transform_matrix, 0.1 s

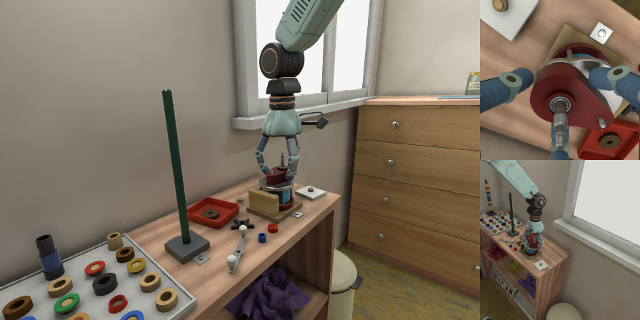R 419 -233 94, -1 0 -100, 39 92 -1, 56, tips 0 -35 147, 31 19 146, -32 18 147. Base. Camera 302 323 289, 37 -89 -28, -93 -37 -5
matrix: -0.921 0.389 -0.006 0.419 0.389 0.921 -0.003 -0.233 0.004 -0.005 -1.000 0.094; gripper: 0.056; thumb: 0.000 -0.035 0.147; index: 0.031 0.019 0.146; middle: -0.032 0.018 0.147
base: 0.000 0.000 0.000

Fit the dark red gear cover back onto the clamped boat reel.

gripper: 0.062; thumb: 0.000 -0.039 0.147; index: 0.034 0.019 0.146; middle: -0.034 0.020 0.147
